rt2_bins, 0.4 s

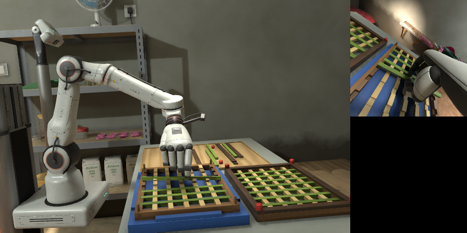R 568 -173 827, 4 -15 -99, 9 -98 15, 0, tips 24 51 154, 26 81 157, 9 64 89, -14 60 80, -31 60 72. Base. Camera 593 -1077 1171, -6 99 -14, 100 5 -6

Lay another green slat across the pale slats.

0 128 128 119 134 124 126 255 128 128 128 128 128 128 128 128 128 128 128 128 128 128 128 128 128 128
